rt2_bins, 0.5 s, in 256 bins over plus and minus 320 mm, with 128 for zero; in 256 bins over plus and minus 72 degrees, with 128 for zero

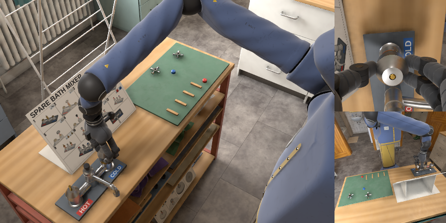R 766 136 108, -3 1 -100, -98 21 3, 40, tips 0 -31 176, 15 31 178, -15 32 178. Base. Camera 175 694 1192, 33 -58 -74, -88 -48 -1

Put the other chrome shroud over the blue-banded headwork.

0 128 128 124 128 128 128 212 128 128 128 128 128 128 128 128 128 128 128 128
